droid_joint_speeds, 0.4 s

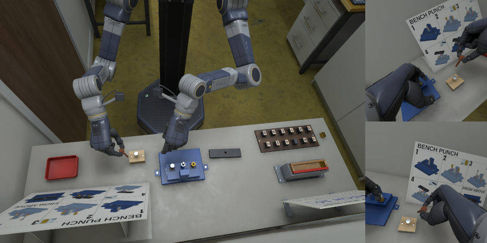R joints 29 42 -26 88 33 -77 22, 620 -199 133, 15 43 -89, 99 -13 10, 5, tips 15 32 124, 16 58 125, 7 46 63, -10 43 56, -22 42 51. L joints 11 61 -60 82 33 -73 56, 590 -49 126, 2 -31 -95, -100 8 -5, 29, tips 15 -17 124, 15 -78 125, 6 -44 74, -10 -40 66, -22 -39 59. Torso joints 528. Base. Camera 911 -50 900, -47 8 -88, 3 100 7

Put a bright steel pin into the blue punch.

[0.33, -0.04, 0.30, -0.22, 0.25, 0.14, -0.15, 1.00, 0.000, 0.000, 0.000, 0.000, 0.000, 0.000, 0.000, 0.000, 0.000, 0.000, 0.000, 0.000, 0.000, 0.000, 0.000, -0.82, 0.40, -0.08, -0.86, -0.06, -0.06, 0.04, 0.70, 0.000, 0.000, 0.000, 0.000, 0.000, 0.000, 0.000, 0.000, 0.000, 0.000, 0.000, 0.000, 0.000, 0.000, 0.000, -0.002, 0.000, 0.000, 0.000]
